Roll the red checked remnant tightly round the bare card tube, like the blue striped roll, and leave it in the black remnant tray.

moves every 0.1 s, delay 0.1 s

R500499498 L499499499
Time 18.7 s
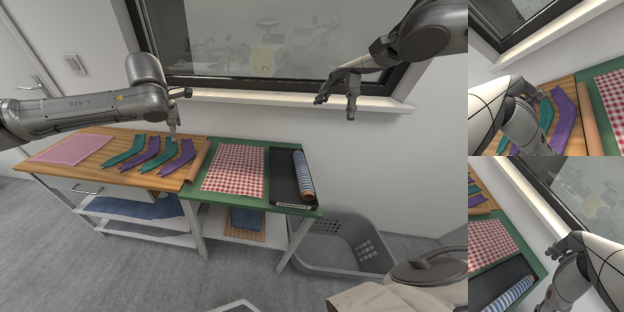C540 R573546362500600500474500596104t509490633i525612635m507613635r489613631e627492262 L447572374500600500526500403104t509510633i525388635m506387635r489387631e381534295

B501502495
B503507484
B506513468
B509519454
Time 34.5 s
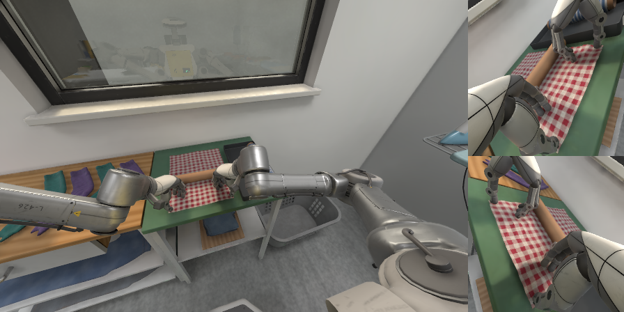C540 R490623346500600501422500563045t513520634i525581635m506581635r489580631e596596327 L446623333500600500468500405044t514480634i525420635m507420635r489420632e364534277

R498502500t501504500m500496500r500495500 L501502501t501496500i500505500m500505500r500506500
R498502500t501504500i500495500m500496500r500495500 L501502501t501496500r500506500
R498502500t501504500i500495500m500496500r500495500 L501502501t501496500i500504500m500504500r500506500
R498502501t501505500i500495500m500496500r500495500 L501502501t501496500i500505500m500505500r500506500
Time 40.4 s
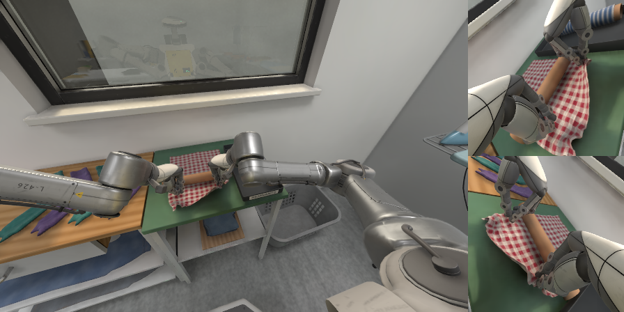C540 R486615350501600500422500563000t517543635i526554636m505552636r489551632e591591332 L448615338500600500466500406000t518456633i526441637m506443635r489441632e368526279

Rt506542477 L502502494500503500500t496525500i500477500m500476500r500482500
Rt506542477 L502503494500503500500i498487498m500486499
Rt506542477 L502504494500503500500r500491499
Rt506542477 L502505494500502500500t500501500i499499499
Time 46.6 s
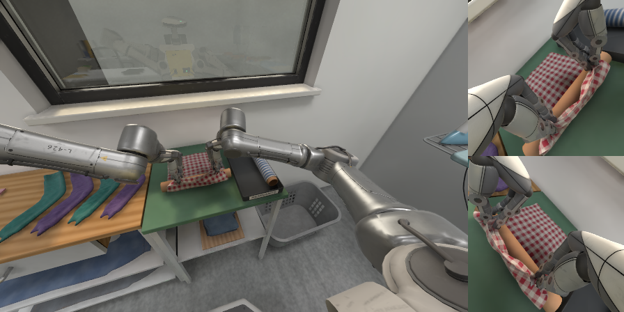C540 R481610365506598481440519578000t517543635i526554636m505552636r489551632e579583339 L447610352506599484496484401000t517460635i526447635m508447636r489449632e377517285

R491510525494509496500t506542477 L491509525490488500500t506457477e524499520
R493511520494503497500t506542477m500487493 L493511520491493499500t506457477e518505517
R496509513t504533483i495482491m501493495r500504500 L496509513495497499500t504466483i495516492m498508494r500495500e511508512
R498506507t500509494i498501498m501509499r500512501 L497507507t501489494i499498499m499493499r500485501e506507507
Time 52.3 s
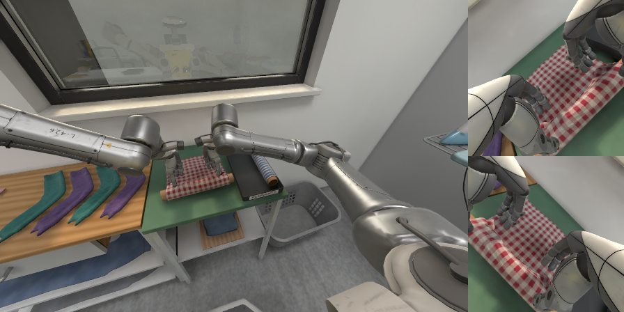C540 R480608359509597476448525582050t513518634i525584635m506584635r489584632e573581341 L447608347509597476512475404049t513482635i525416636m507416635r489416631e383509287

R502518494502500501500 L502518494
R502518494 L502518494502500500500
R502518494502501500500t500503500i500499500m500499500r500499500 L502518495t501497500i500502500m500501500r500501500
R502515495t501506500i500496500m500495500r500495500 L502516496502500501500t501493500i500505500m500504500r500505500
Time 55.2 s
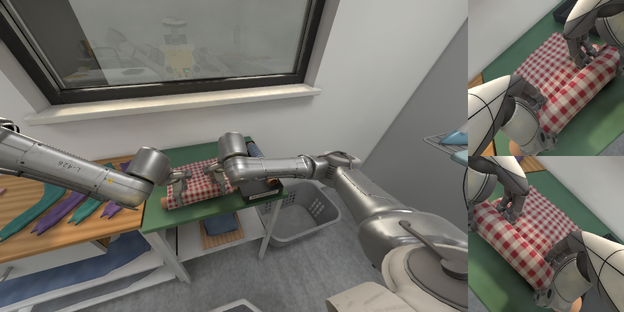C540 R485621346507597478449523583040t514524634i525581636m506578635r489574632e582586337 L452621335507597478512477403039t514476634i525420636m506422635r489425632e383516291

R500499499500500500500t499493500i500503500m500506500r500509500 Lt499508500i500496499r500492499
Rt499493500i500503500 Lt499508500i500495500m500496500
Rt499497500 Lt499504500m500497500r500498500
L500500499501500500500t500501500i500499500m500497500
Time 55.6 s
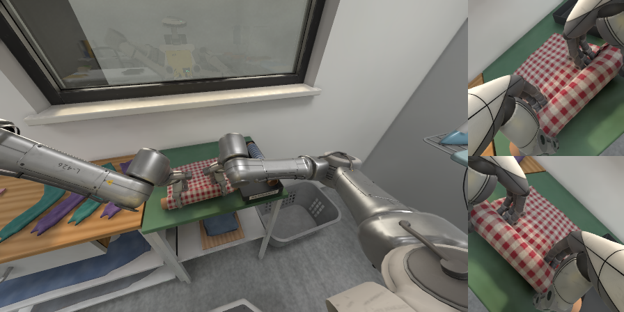C540 R485621346507597478450522583050t513517634i525584636m506584635r489585632e582587337 L452621335507597478512478403050t513483634i525416635m506417635r489416631e383517291

Lt500499500m500497500
hold
L500499499
R500492501500498500500 L499492501500502500500m500498501
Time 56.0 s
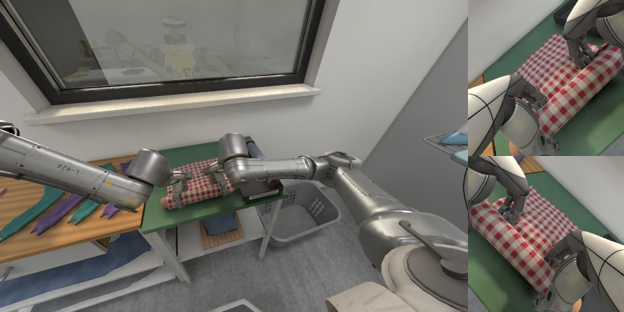C540 R485621346507597478449522583051t513517634i525584636m506584635r489585632e582587337 L452621335507598479512479403052t513483634i525416635m506415635r489415632e382517291

R499482503500495501500 L498482502500505499500e500484492
R500472504500494502500 L497472503501506499500m500501500e499476487
R502466505501494502500t500502500i500499500m500499500r500498500 L495466503502506499500t500499500i500501500r500501500e496474482
R504469505501494502500t501505500i500495500m500496500r500495500 L494469502501506499500t501496501i500504501m500505500r500505500
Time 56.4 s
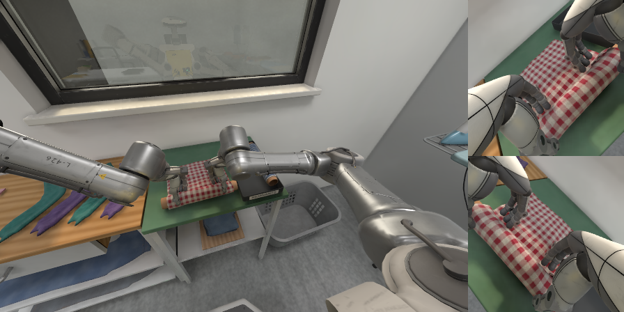C540 R485615347507597479445521580052t513517634i525585636m506584635r489585632e583582338 L451615336507598479506479402052t513483634i525415635m506414636r489415632e382511287

R505477504500494501500t501508500i500492500m500492500r500492500 L494476500501506499500t501492500i500507500m500507500r500508500
R503486502500496501500t502510500i500490500m500490500r500490500 L496487499t502490500i500510500m500510500r500510500
Rt502511500i500489500m500489500r500489500 L499495499t502489500i500511500m500510500r500511500
Rt502510500i500494500m500490500r500494500 Lt502490500i500511500m500511500r500506500
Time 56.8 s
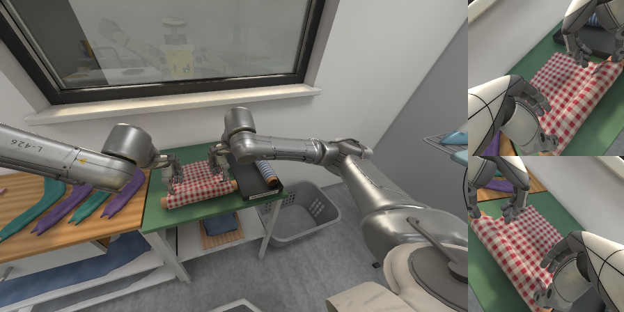C540 R487604349506598480438520576036t514524634i525577636m506577635r489577632e585576339 L449605337507598481498481402038t514476634i525422635m506422635r489423632e380504280

Rt500503500i500494500m500495500r500494500 Lt500499500i500501500m500501500r500505500
Rt500503500i500496500m500497500 Lt500494498i500504499m500503499r500504500
Rt500501499i500497499 L500499499t500501500i500502500m500502500r500502500
Rt500507498i500496498m500498499 L500499499500501500500t500498500m500505500r500502500
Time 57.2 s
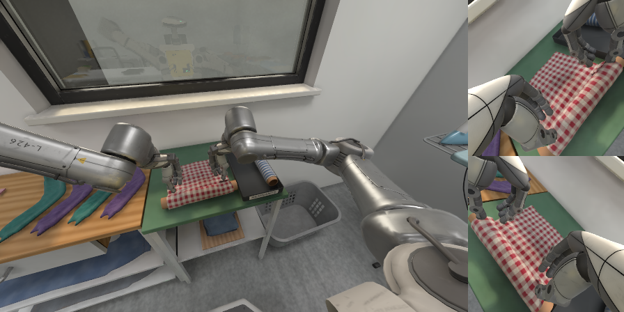C540 R487604349506598480438519576020t515532634i525568636m506568635r489568632e585576339 L449604337507598480498480402023t515468634i525430635m506429635r489431632e380504280

Rt501511497i499494498m500496499 Lt500501500i500499500m500499500
Rt500500501i500501501m500500501 Lt500493499i500504499m500501499
R501501496t499499501i500501501m500500501 L501501496t500499500i500501500m500501500
R504503489t499494502i501503501m500502501 L502504490t500499500i500501500m500501500
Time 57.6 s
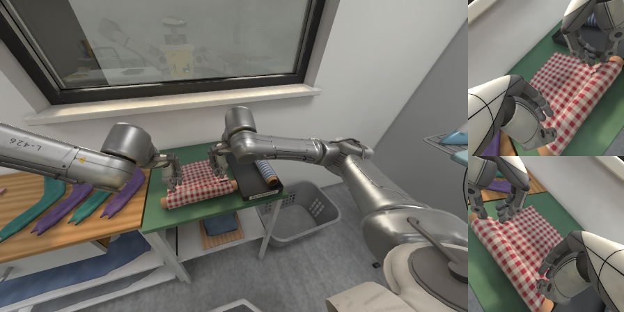C540 R487604349506598480438519576008t517540632i524563634m506565635r489567632e585576339 L449604337507598480497480402018t516466633i525433635m506431635r489433632e380504280

R506508483m500501500 L504508484t500495499i500503499m500503500
R507514480500501499500 L506513480500501500500t500502500i500499500m500499500
R506517482i500501500 L505516482t500497500i500502500m500501500
R503516488 L503516489t499503501i500498501m500500501
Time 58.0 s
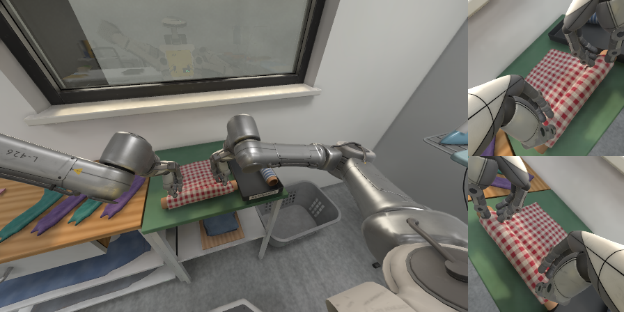C540 R489608343507598480438520576016t516534634i525566635m506567636r489567632e587579338 L451608331506598480497481402011t517462633i525436634m506434635r489433632e378507281

R500511496 L501512497e500510506
R499505504 L499505504e502502504
R497501511 L496500510500501500500i500499500e502499502
R495500518r500501500 L494500517m500496501e502499502
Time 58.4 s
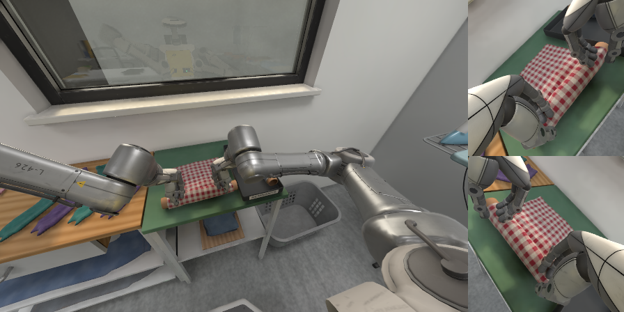C540 R489613342507598480438520576015t516534634i525567635m506564634r489567631e588582336 L451613329506598480496481402014t516465634i525434635m506436634r489433632e377511283

R493502523m500504502 L492502523e504500504
R492504525 L491503525m500495501r500499500e506501506
R492505525500501500500m501505502 L491505525m500495502e505503507
R493507525 L491507525i501496501m500498501e505505508
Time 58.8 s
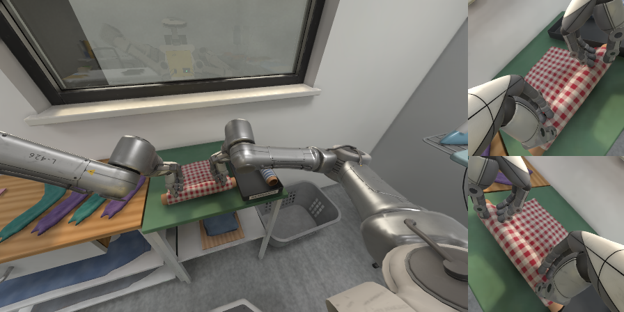C540 R486613351507598480438520576014t516534634i525564634m506566635r489568631e585581338 L448613339506598480495481402014t516465634i524436634m506433635r489433632e379510284

R493507525i500504502m500500499 L491507524i501495502m500501500e507504509
R493504524i500503501m500498499 L492503523e508502508
R493503522t500501500i500501500 L492503522i499500500e506503507
R494500520t500502500i500499500m500499500 L492499520i500501500m500501500e507500506
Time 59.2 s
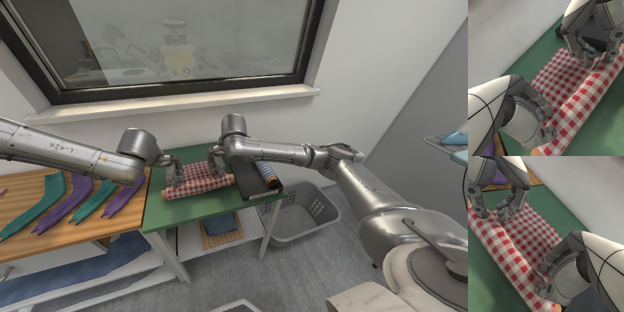C540 R483614362507598480439520577018t516533634i525568636m507568635r489568631e581580340 L445614349506598480495480402018t516466634i525432636m506432636r489432632e382511288

R496491516 L494490516
R497474509i500499500 L497473509i500501500
R499468503 L499468502
R500481499 L500480499
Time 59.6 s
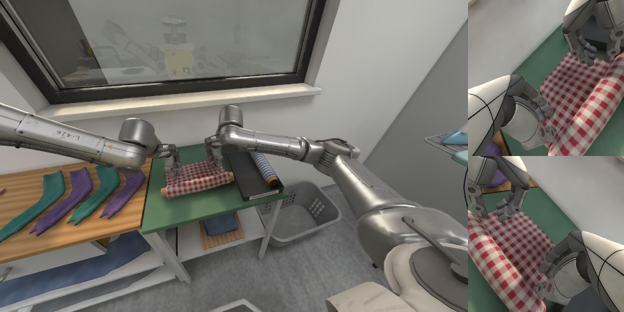C540 R481610368507598479439520577016t516535634i525567636m507567635r489568631e578576340 L443609355506598480495480402016t516465634i525433636m506433636r489432632e385506286

R500495499
hold
hold
hold
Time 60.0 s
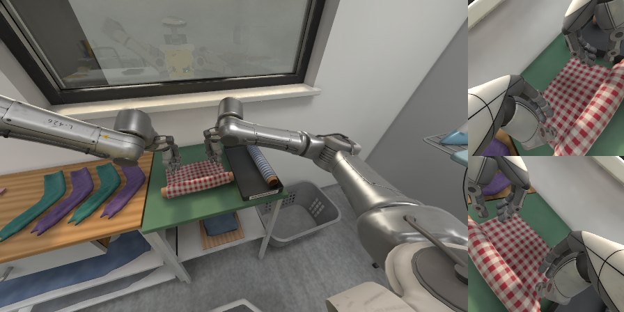C540 R481605368507598480439520577015t516535634i525567636m507567635r489568632e578574342 L442605356506598480495480402016t516465634i525433636m506433636r489432632e385503285

hold
L501499498
R501499499
hold
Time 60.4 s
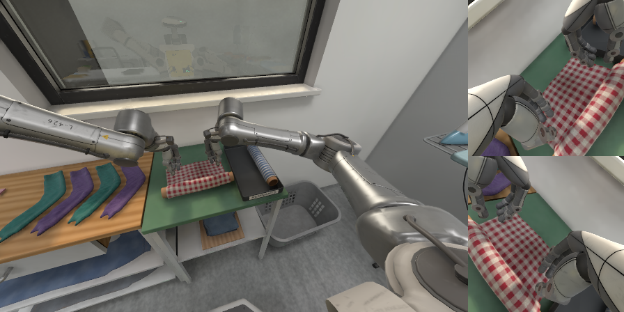C540 R481605368507598480439520577015t516535634i525567636m507567635r489568631e578574342 L443605356506598480495481402016t516465634i525433636m506433636r489432632e385503285

hold
hold
R503501488 L504501488
R507504477 L508504476500499500500e495502497
R511509467 L511509466e492506497
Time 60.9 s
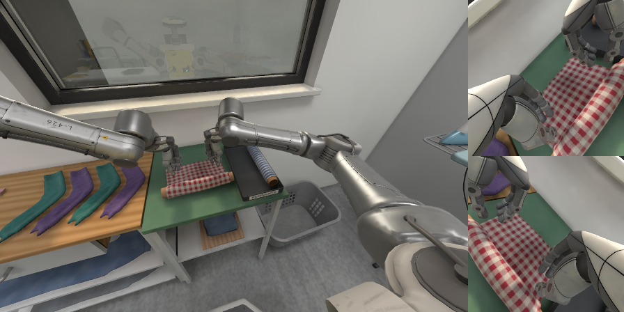C540 R481605366507598480439520577015t516535634i525567636m507567635r489568632e579574341 L443605354506598480495481402016t516465634i525433636m506433636r489432632e384504284

R511512464500499500500 L512513463e489512498
R509516471 L509517471e491516502
R505516484 L505516484e495515505
R500509497 L501510497499500499500e499508504
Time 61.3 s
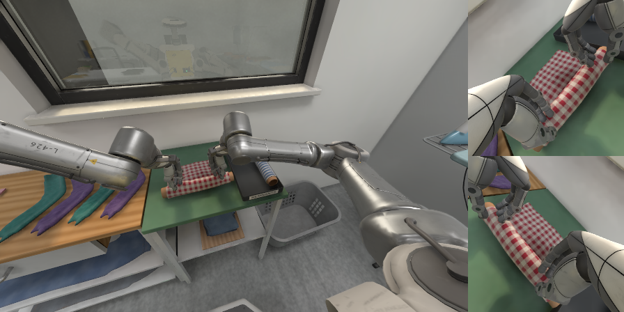C540 R486611354506598481439519577015t516535634i525567636m507567635r489568632e584579339 L448610341506598481496481402016t516465634i525433636m506433636r489432632e380508284

R497502507 L498502506e502502503
R495501515 L494501515e504500504
R493501521m500504502 L492501521m500497501e507500506
R493503525 L491503524m500496502e508501508
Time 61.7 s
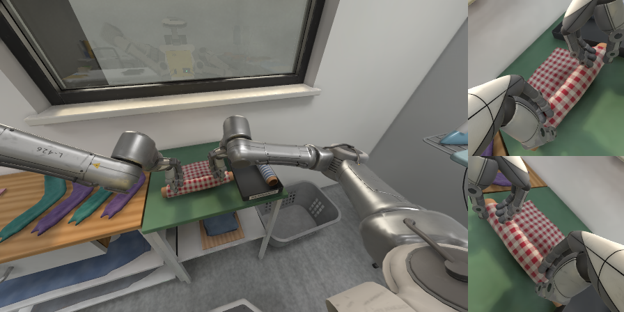C540 R484613356506598480438519576013t516535634i525566635m507563634r489567631e583580339 L447612343507598480496481402014t516465634i525434635m506436634r489433631e380509285

R492505526m500505502 L491505526m500496501e509503510
R492507525i500504501m500505502 L490507525i500497500m500496501
R492507524m500501500 L491507524i500496501m500499500
R492504523i500504501m500499500 L491504523m500501500
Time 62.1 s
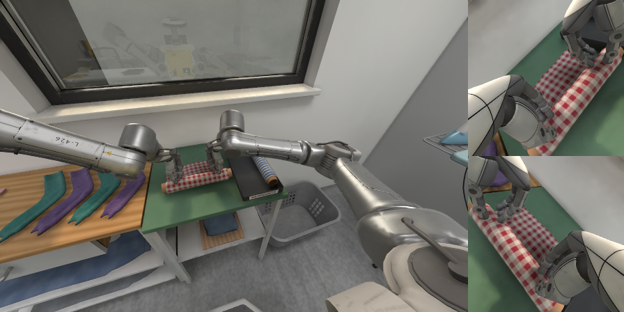C540 R481614366507598480438520576016t516535634i525565635m507569636r489567631e579579340 L443614354507598480496480402016t516465634i525435635m506432635r489432631e384510288

R493503523i500501500m500498499 L491503522i500499500m500502500
R494502522i500499500 L492502521i500501500
R494495518 L493495518e510497506
R496480511 L495480512e509486499
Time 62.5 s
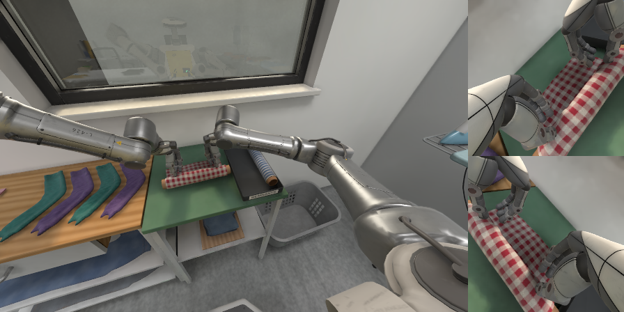C540 R478614376507598479439520576016t516535634i525568636m507567635r489567631e574578342 L440614364507598479496479402016t516465634i525432635m506433636r489432631e387510291

R498467505 L498467505e507480494
R500474501 L500474500
hold
hold
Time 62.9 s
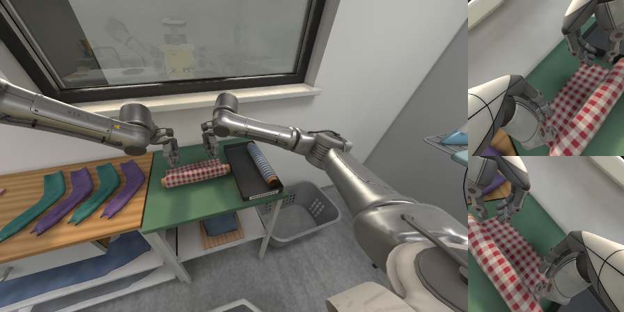C540 R477605380507598480438520576016t516535634i525567636m507567635r489567631e572572344 L439605367507598480496480402016t516465634i525433636m506433635r489432631e390504289

hold
hold
hold
R504501488 L504501488
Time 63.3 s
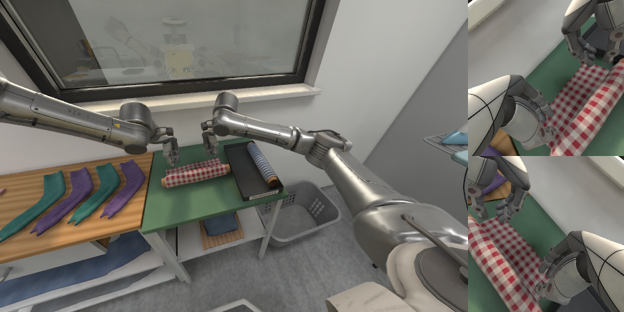C540 R477605380507598480438520576016t516535634i525567636m507567635r489567631e572572343 L439605367507598480496480402016t516465634i525433636m506433635r489432631e390503289

R507504477 L507504478
R510509468t500499500 L510509469
R511513466 L511513465
R509516473500500500500 L509516472500500500500
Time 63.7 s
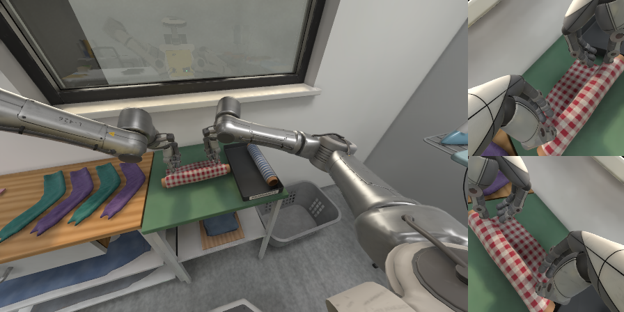C540 R479607371507598481438519576016t516535634i525567636m507567635r489568631e576575342 L441607359507598480496480402016t516465634i525433636m506433635r489432632e387504287

R505515485 L505516484e496512504
R501509498 L500510498500500500500e502506505
R498502507 L497502507
R495501515e493496503 L494501515
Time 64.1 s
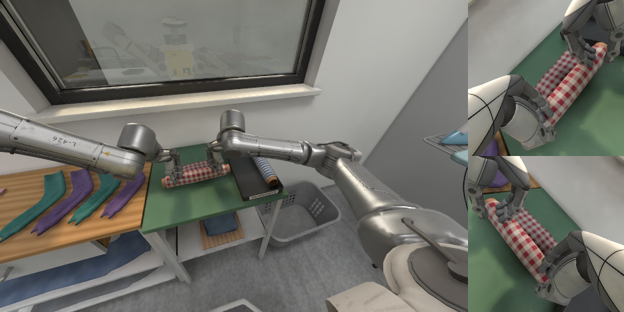C540 R482613365506598481438519577016t516534634i525567636m507565634r489568631e580580340 L444612352506598481496481402015t516465634i525433636m506435634r489433631e384508287

R493501521m500503502e490495504 L492501521m500497501
R492503524e488497504 L491503524m500496502
R492505525m500503502 L491505525
R492507526m500504502 L490507525m500496501
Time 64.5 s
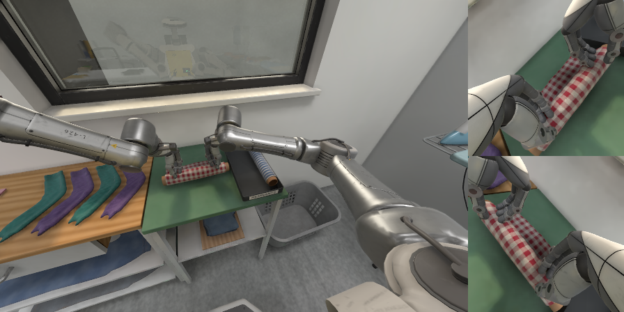C540 R479612373506598481438519576014t516534634i525565635m506565634r489568631e576578342 L441612361507598481496481402014t516465634i524436635m506435635r489432631e387508290

R492507525i500502500 L491507524m500498500
R493505523m500500499 L491505523i501497500m500501499
R493503522i500501500 L491503522
R493501521t500501500m500499499 L492501521i501500500e512505510
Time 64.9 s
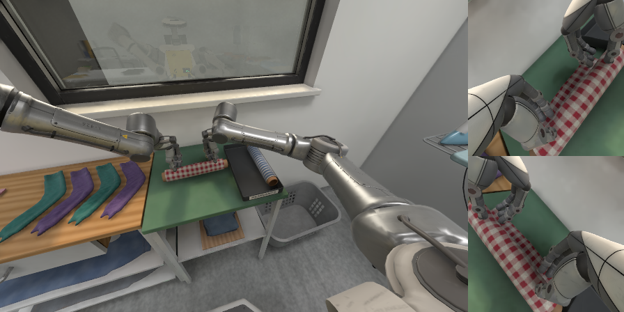C540 R475614384507598480438520576018t516534634i525567635m507568636r489568631e570577343 L437614371507598480496481402017t516466634i525433635m506431636r489432631e391510294

R494495518i500499500m500499500 L493495518i500501500m500501500
R496480512t500501500i500499500 L496481512t500500501
R498467505 L499467505
R500474500 L500473500
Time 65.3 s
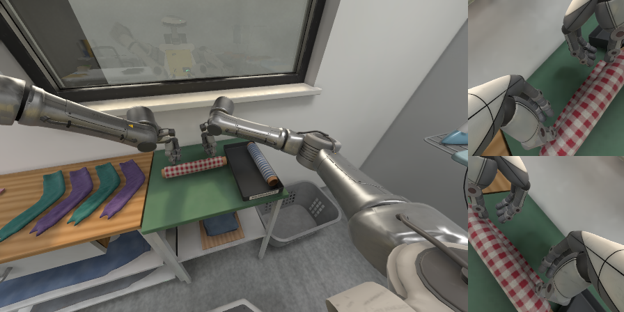C540 R473611391507598480438520576016t516535634i525567635m506567635r489568631e565573344 L435611378507598480496480402016t516465634i525433635m506433635r489432631e395509295

hold
Rt500499500
hold
hold
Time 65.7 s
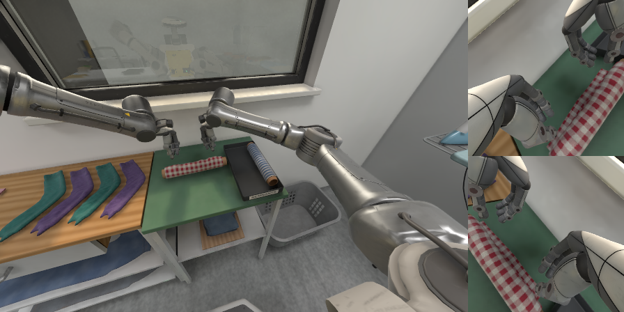C540 R473605392507598480438519576015t516535634i525567635m506567635r489568631e564570345 L435604379507598481496481402016t516465635i525433635m506433635r489432631e394507294

hold
R504500488 L503501488
R507504478 L507504477e499494496
R510509469 L510509468e490500493
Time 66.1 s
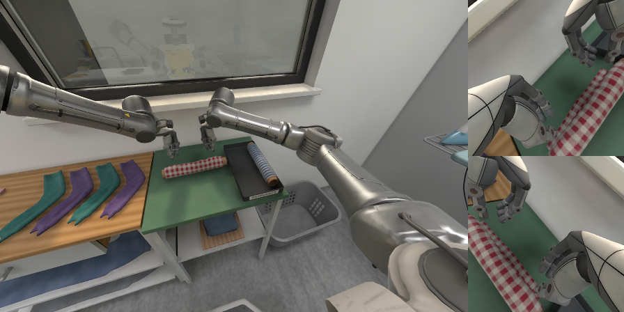C540 R473605390507598481438519576016t516534634i525567635m506567635r489568631e566570345 L435605377507598481496481402015t516465635i525433635m506433635r489432631e394506293

R512512465 L511513464e481511493
R509516473 L508516472e484516498
R504516485 L504517484499500500500
R500510497499500500500 L501510497
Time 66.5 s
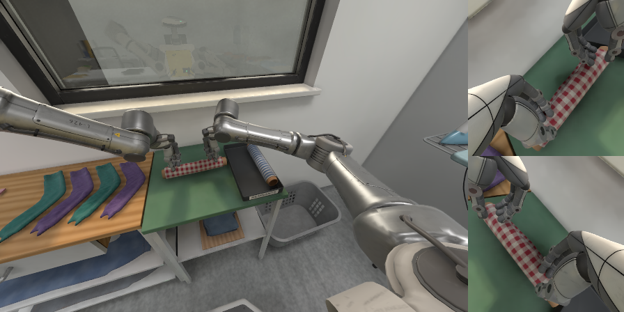C540 R477610378506598481439519577016t516534634i525567635m506567635r489568631e573576343 L439610365506598481497481402015t516465635i525433635m506433635r489432631e387508290

R498503506 L498502507
R496500515m500502501 L495501515
R494501521 L493501521m500497502
R493503525m500503502 L491503524m500495503
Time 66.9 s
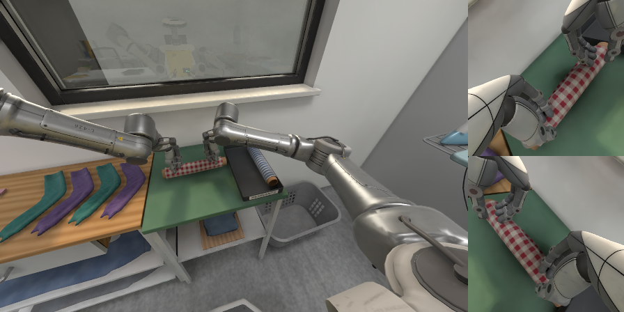C540 R476612380506598481438519576015t516534634i525566635m506565634r489567631e572577343 L438612367506598481497481402013t516465635i525435635m506436634r489433631e388510292

R492505526m500504502 L491505525i500498501e512510513
R492506525i500502501 L491507525m501495502e512511513
R493507524i500503501 L491508524i499497501m501496501e511514513
R493506524m500499500 L491506523i500496502m500500499e510516513
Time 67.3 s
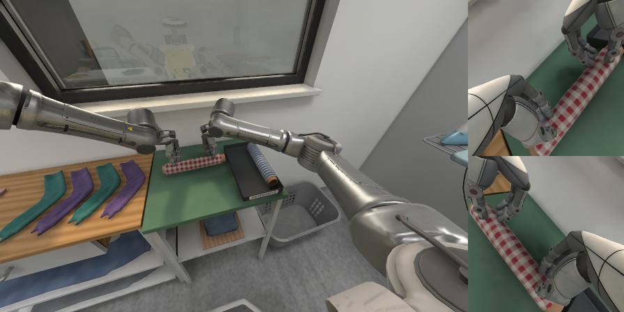C540 R473613391506598480438519576016t516534634i525565635m506568636r489567631e565575344 L435613378507598480496480402015t516465635i525436635m506432636r489432631e393513296

R493502523 L492504521t500500499m500502499
R494501521t500501500i500499500m500499499 L492502520i500501500
R495496519t500501500 L493496518m500501500
R497480512 L496481512
